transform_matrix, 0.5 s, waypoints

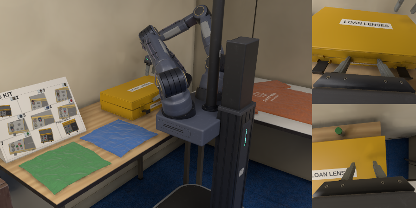R 560 -229 165, 22 1 -98, 2 -100 0, 53. L 375 -98 82, 79 1 -62, 2 -100 0, 80. Base. Camera -753 1290 778, 59 -71 -38, -77 -64 0
right matrix: 0.976 0.016 0.219 0.560 0.015 -1.000 0.006 -0.229 0.219 -0.003 -0.976 0.165; gripper: 0.053
left matrix: 0.617 0.019 0.787 0.375 0.012 -1.000 0.014 -0.098 0.787 0.001 -0.617 0.082; gripper: 0.080
base: 0.000 0.000 0.000

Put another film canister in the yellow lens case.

right matrix: 0.974 0.017 0.225 0.697 0.016 -1.000 0.005 -0.123 0.225 -0.001 -0.974 0.146
left matrix: 0.618 0.019 0.786 0.376 0.012 -1.000 0.014 -0.097 0.786 0.001 -0.618 0.082; gripper: 0.074
